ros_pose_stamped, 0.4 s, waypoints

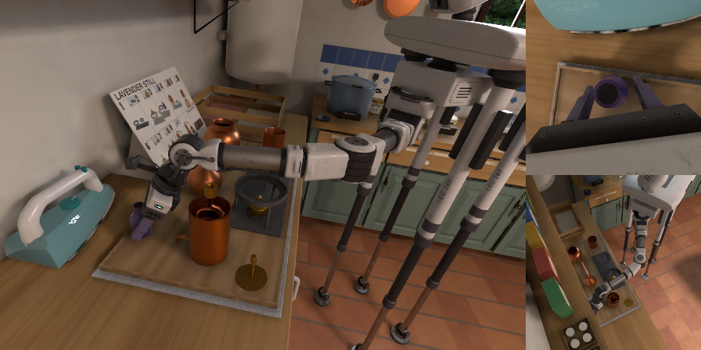R 1016 15 39, 49 -11 -86, -21 -98 0, 66. Base. Camera 1006 590 524, -39 -76 -52, -91 39 11
pose: {position: {x: 1.0162, y: 0.0152, z: 0.0386}, orientation: {x: 0.960, y: -0.104, z: 0.260, w: 0.027}}
gripper: {position: 0.0664}
base: {forward: 0.0000, left: 0.0000, turn_left: 0.000}

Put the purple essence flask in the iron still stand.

pose: {position: {x: 1.0162, y: 0.0152, z: 0.0386}, orientation: {x: 0.960, y: -0.103, z: 0.261, w: 0.027}}
gripper: {position: 0.0264}
base: {forward: 0.0000, left: -0.0002, turn_left: 0.000}
